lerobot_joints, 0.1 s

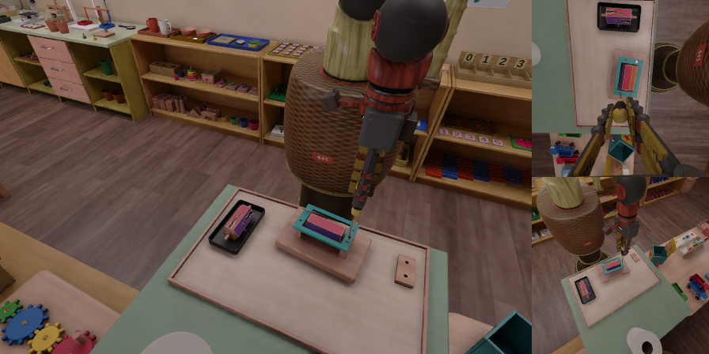R joints -19 0 42 110 0 29 -78, 424 139 939, 0 0 -100, -99 -12 0, 24. Torso joints 265. Camera 853 170 1312, -67 -36 -65, -47 88 0
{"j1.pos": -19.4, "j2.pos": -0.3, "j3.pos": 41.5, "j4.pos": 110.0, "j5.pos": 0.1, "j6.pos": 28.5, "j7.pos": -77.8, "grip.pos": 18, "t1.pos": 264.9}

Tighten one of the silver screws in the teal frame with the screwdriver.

{"j1.pos": -19.5, "j2.pos": -0.1, "j3.pos": 41.4, "j4.pos": 109.7, "j5.pos": 0.0, "j6.pos": 28.8, "j7.pos": -108.7, "grip.pos": 12, "t1.pos": 265.0}
